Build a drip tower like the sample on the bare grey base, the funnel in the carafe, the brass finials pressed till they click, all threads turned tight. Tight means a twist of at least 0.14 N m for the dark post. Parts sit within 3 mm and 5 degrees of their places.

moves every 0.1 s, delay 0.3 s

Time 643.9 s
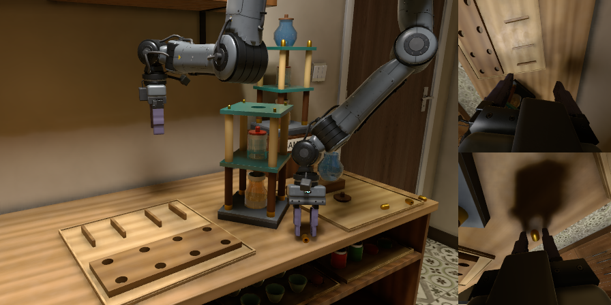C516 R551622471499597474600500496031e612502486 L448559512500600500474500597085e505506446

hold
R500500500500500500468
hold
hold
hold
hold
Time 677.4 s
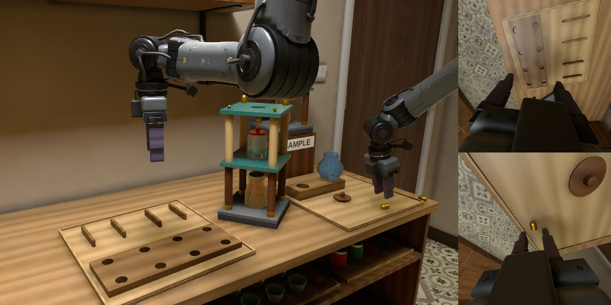C516 R622610516524597509467500594032e660496473 L458559448500600500474500597085e515506382

R500501500
R500506500
R500513500
R500518500
R500520499500499500500
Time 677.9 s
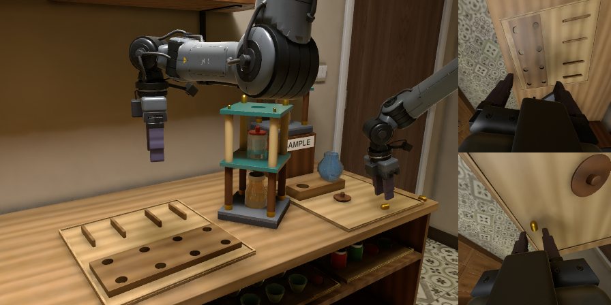C516 R622612516525597509467500594032e659496473 L458559448500600500474500597085e515506382

R501517500
R501511500
R500505500
hold
R500500500
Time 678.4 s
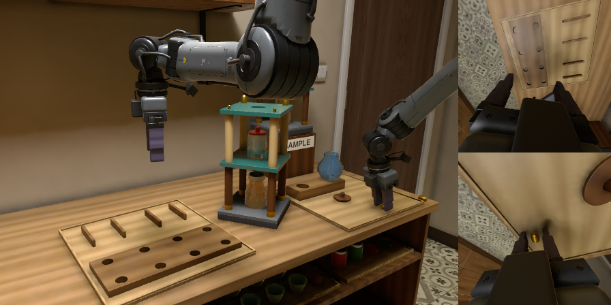C516 R622621516525597509466500594032e653498475 L458559448500600500474500597085e515506382

R500500500500500500468
hold
hold
hold
hold
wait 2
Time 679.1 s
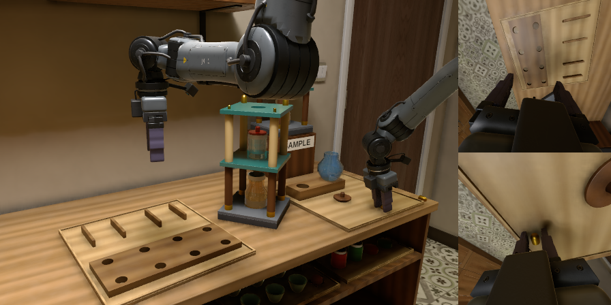C516 R622621516525597509466500594017e652498475 L458559448500600500474500597085e515506382

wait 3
R500490500500501501500
R500478500502502502500
R501463501504503504500
R499451501506505506500
R499443502508507508500
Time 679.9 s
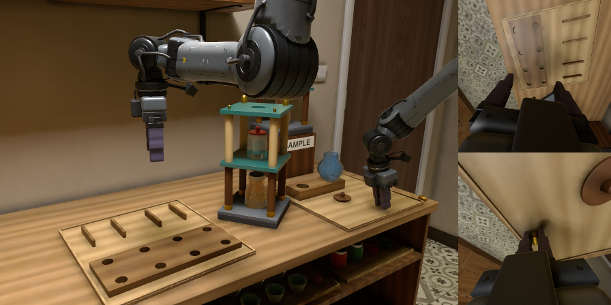C516 R622616516523597510468498595016e657497474 L458559448500600500474500597085e515506382

R498441502509508510500
R498440502509508511500
R497439503509509511500e535476482
R497439503509509512500e532474482
R497440502509509513500e531471484
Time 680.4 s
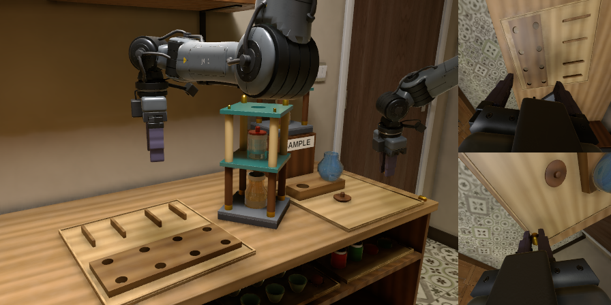C516 R622585516509597522482479596016e681485465 L458559448500600500474500597085e515506382

R497439503509509514500e529469485
R493439502509509515500
R482443500508510516500
R470449499508510517500
R457461498508509517500
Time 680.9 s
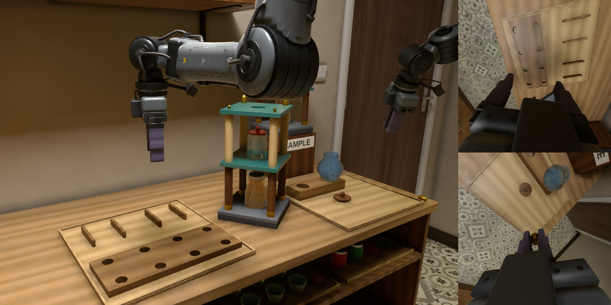C516 R618548517489591540508460591016e697469455 L459559448500600500474500597085e515506382

R447475496507508517500
R442486495506508517500
R442494494506508517500
R440498493505507518500
R438498493505506518500
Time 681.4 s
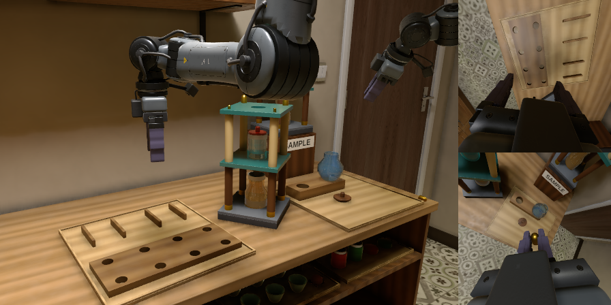C516 R592533515469578554537457582016e691477447 L458559448500600500474500597085e515506382

R437497493505506519500
R437497493504506519500
R438497492503505518500
R438497492502504518500
R439497492502503518500
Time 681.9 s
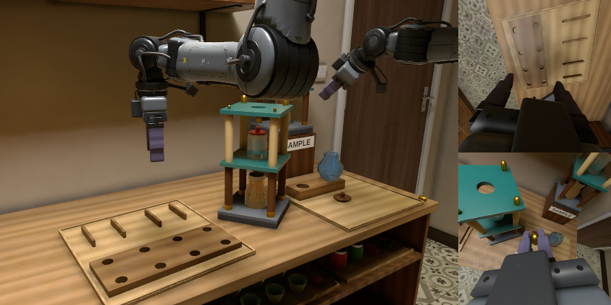C516 R557531512453559565560467573016e663497436 L458559448500600500474500597085e515506382

R439497492502502518500
R439498491501502517500
R439498491501501516500
R441498491501501515500
R445498492500500513500
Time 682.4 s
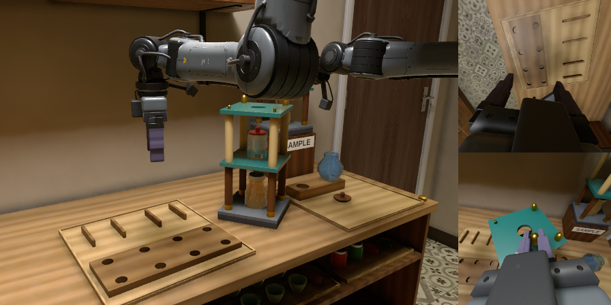C516 R526530508441540570571485568016e638504432 L458559448500600500474500597085e515506382

R458502494500500509500
R474506496500500505500
R489506498
R497502499499499501500
R500500500
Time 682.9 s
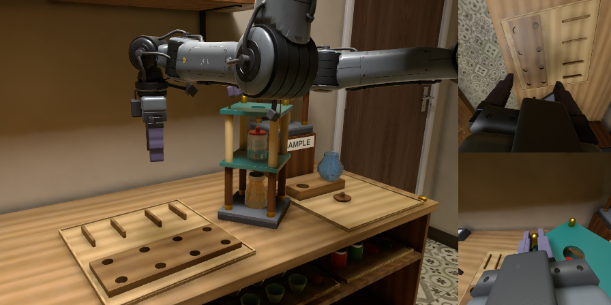C516 R500530505435526572574499567016e617504433 L458559448500600500474500597085e515506382

R501501500500500500500
hold
hold
R500502501
R500505501
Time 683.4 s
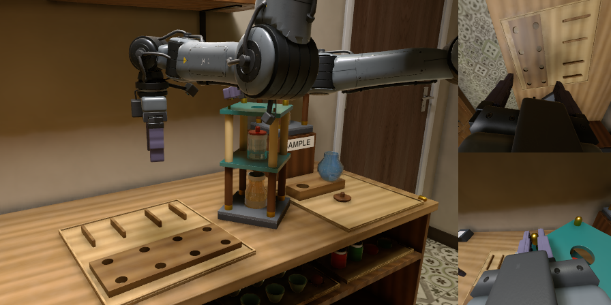C516 R500531505434526571573500568016e617504433 L458559448500600500474500597085e515506382

R500506501
R500506501
R500506500
R500507500
R500505500
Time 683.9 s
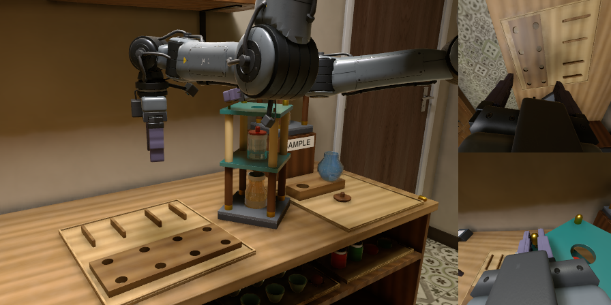C516 R500533505435526571573500568016e616504434 L458559448500600500474500597085e515506382

R500502500
R500501500
hold
hold
R500504500
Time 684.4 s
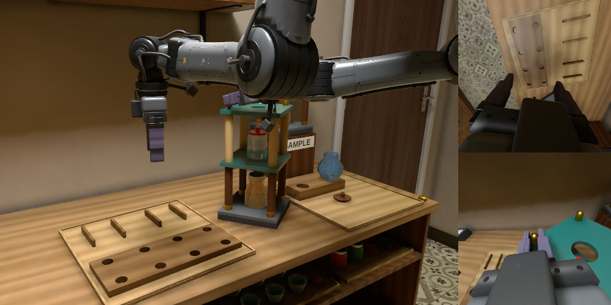C516 R500535505435526571573500568016e616504434 L458559448500600500474500597085e515506382

R500507499
hold
hold
hold
R500501500500501500500
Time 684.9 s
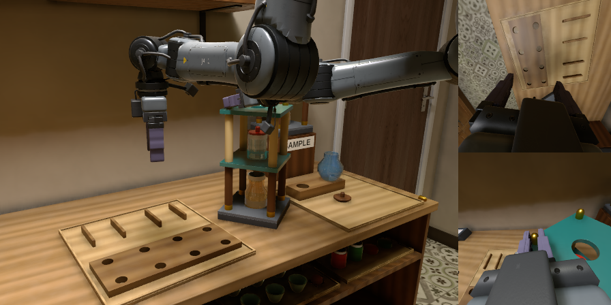C516 R500537505435526571574500568016e616504434 L458559448500600500474500597085e515506382

R500500500500501500511
hold
hold
hold
hold
hold
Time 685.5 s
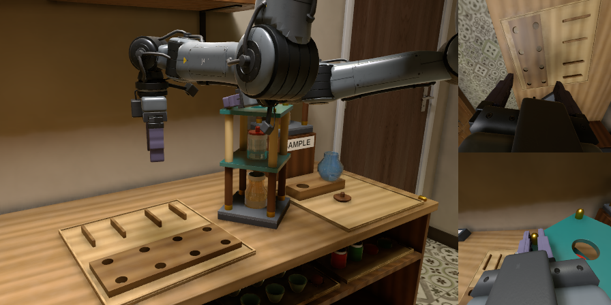C516 R500537505435525572574500567016e615504434 L458559448500600500474500597085e515506382

R500499500
R500492500
R500485500
R498484503
R496486505
R496491504
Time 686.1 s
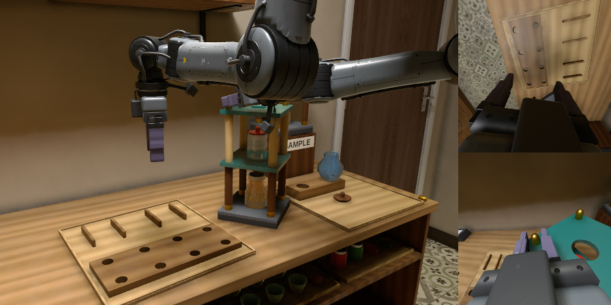C516 R500534505435526572574500567027e616504433 L458559448500600500474500597085e515506382

hold
hold
R500500500500500500473
hold
hold
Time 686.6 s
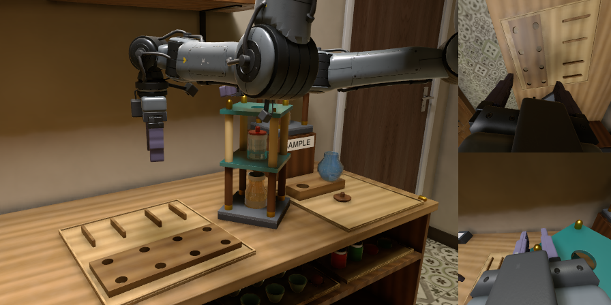C516 R498529506435526572574500567027e615504434 L458559448500600500474500597085e515506382

hold
hold
hold
R500501500
R500503500
R500505500
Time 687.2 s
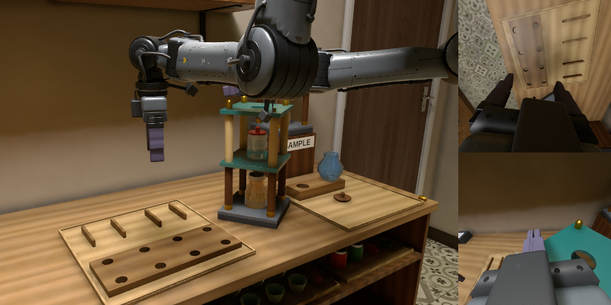C516 R498529506435526572574500567000e615504434 L458559448500600500474500597085e515506382

R501506500
R501505499500500499500
hold
R501504499499500499500
hold
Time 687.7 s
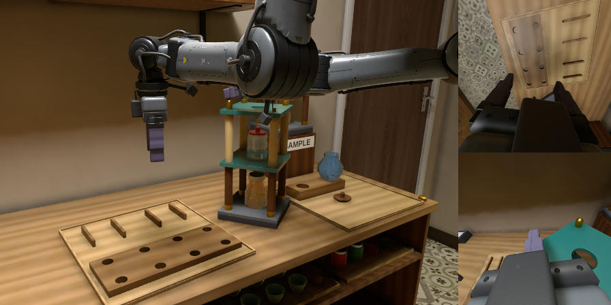C516 R498531506435525572574500567000e615504434 L458559448500600500474500597085e515506382

hold
R502506499
R504509498498500498500
R505512497497500497500
R505515497497500497500
R505516497497500497500
R505515497
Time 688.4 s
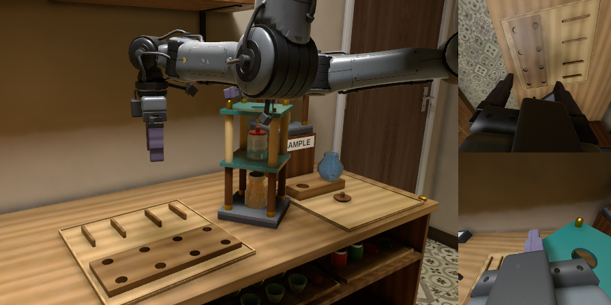C516 R499531506435526571574500567000e615504433 L458558448500600500474500597085e515506382

R503509498499500498500
R501504500500500499500
R501503500
hold
hold
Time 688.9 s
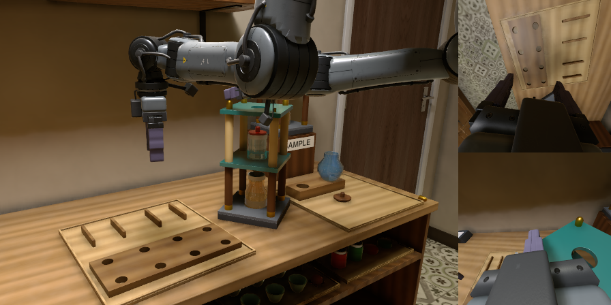C516 R499532506435525572574500567000e615504434 L458559448500600500474500597085e515506382

R501492500498500500524
R504481500496501501500
R519476504492503505500
R536481507486506509500
R550497510482508511500
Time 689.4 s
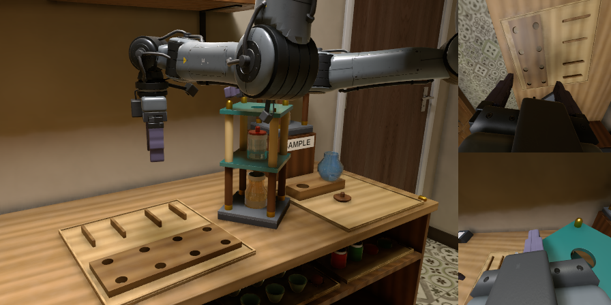C516 R499527506435527571574502567000e616504432 L458559448500600500474500597085e515506382

R557512512480509512500
R560519513480510513500
R559519512479511513500
R559519512478512514500e539491492
R560520513478513514500
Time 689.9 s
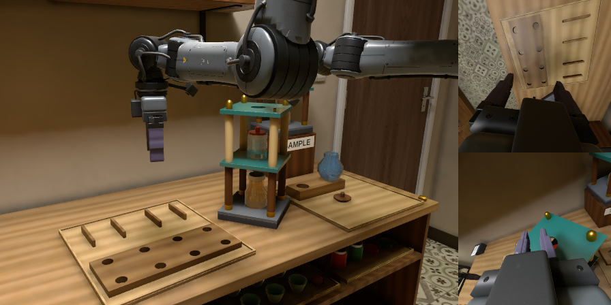C516 R526528512439538570579539548024e634502424 L459559448500600500474500597085e515506382

R560520513478515514500
R560520512477516514500
R560519512477517515500
R560519512477519515500
R559520511477520514500
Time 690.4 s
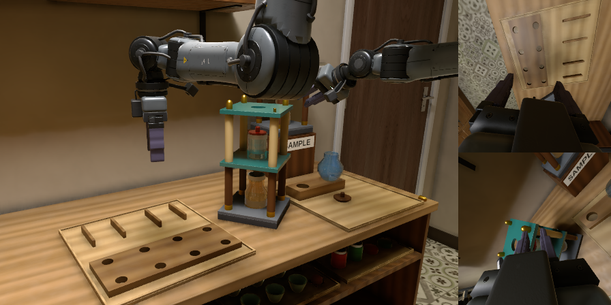C516 R560538518445551566570571504024e654496419 L458558448500600500474500597085e515506382

R560520512478520514500
R560519512478521514500
R560519512478522513500
R560519512479523513500e514494506
R560519512480524513500e513496508
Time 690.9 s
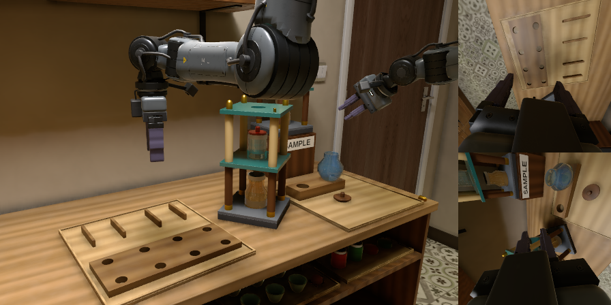C516 R597550525454566560536575445024e666490417 L459559448500600500474500597085e515506382

R560519512481525512500e510498510
R560519512481525511500
R560519512482525510500
R560519512483526510500
R561519512484526509500e489513517
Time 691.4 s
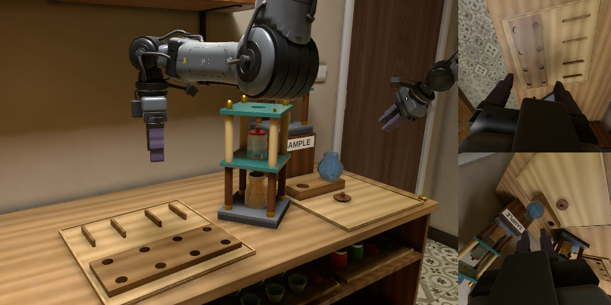C516 R627560530462576553492554417024e672488422 L458558448500600500474500597085e515506382

R559520512485525508500e473522521
R550530509486524508500e464526527
R540543506487524507500e460525532
R522554503488524506500e455523532
R507561500488523505500e453519532
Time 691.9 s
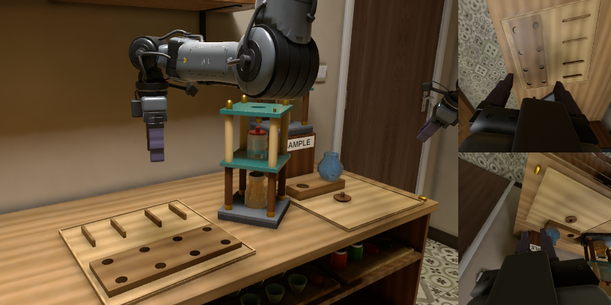C516 R660572536472584546444524421024e664496433 L458559448500600500474500597085e515506382

R498564498489521504500e464511532
R498559498491518503500
R501545499494513501500
R502530500497508499500
R500515499498504499500
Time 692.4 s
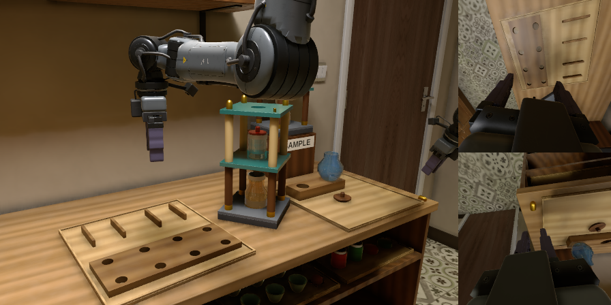C516 R665606536479590537413500450024e646504452 L458558448500600500474500597085e515506382

R500505499
hold
hold
R500506500
R500513500
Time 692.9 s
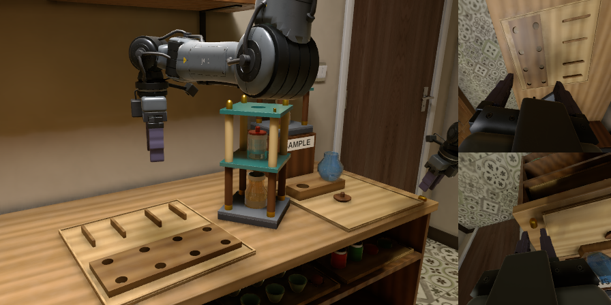C516 R666612536482591536411500455024e646504457 L458559448500600500474500597085e515506382

R500518502
R500520501
R501516500
R501511500
R500505500
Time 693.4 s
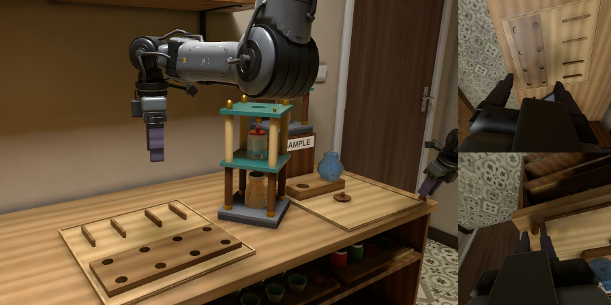C516 R666619537482591536411500455024e649501466 L458559448500600500474500597085e515506382

hold
hold
R500501499500499500476
hold
hold
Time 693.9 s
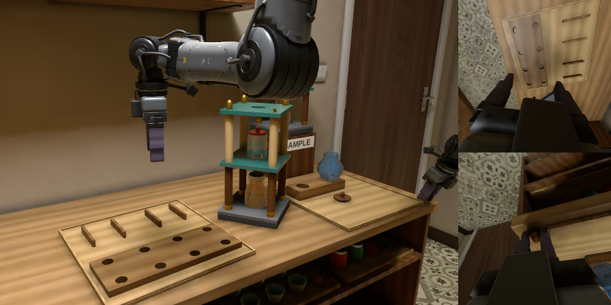C516 R666622537482591536411500455024e651499472 L458559448500600500474500597085e515506382

hold
hold
hold
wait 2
R499489500501499499500
R496479499502496499500
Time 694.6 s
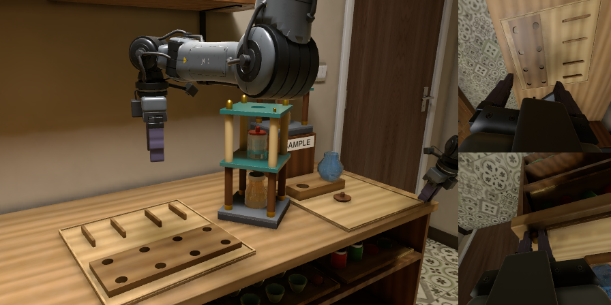C516 R666622537481591536411500454016e652499473 L458559448500600500474500597085e515506382

R481475491504489498500
R468472489507482496500
R456470485510477494500
R451468484512473493500
R449467483513470492500e493496451
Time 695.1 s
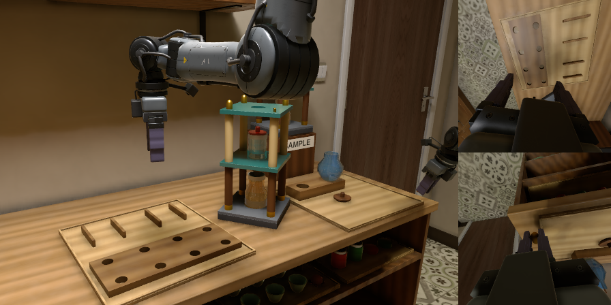C516 R658611534479590538420507441016e644504452 L459559448500600500474500597085e515506382

R448466483515468491500
R448466483516468490500
R448466483517468490500
R449466483519467488500
R450466483520467487500
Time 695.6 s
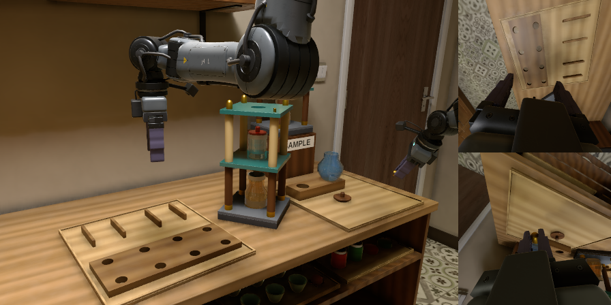C516 R631593525471583547466536413016e639502425 L458559448500600500474500597085e515506382

R449466483521468486500
R449466483522469486500
R449465483523469485500
R450466483524470484500
R450465484525472483500e512489486
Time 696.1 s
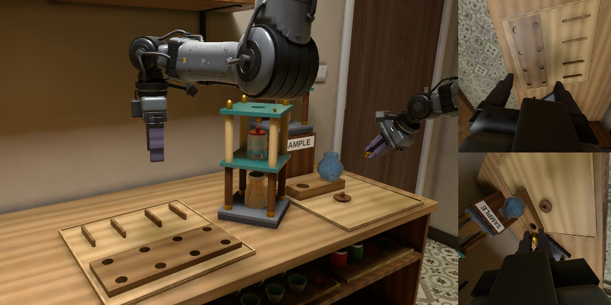C516 R602574516459573555531568433016e639494407 L458559448500600500474500597085e515506382

R450466484525473483500e519491493
R450466483526474483500e512493495
R450466482526475483500
R450465482525477483500
R451465484525479483500
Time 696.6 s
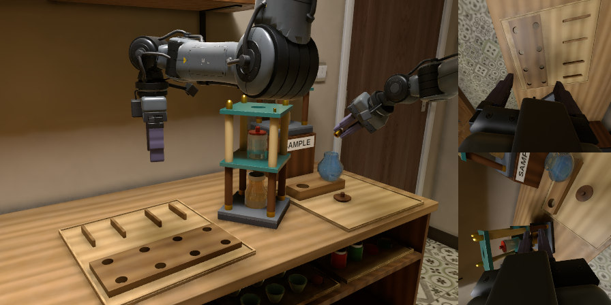C516 R574554507450560562575567496016e645489400 L459559448500600500474500597085e515506382

R450465484525481483500e496505505
R450466483525483483500e495508508
R451468483523485485500e487507506
R452471483520487487500e486511513
R465487488515490489500e491512516
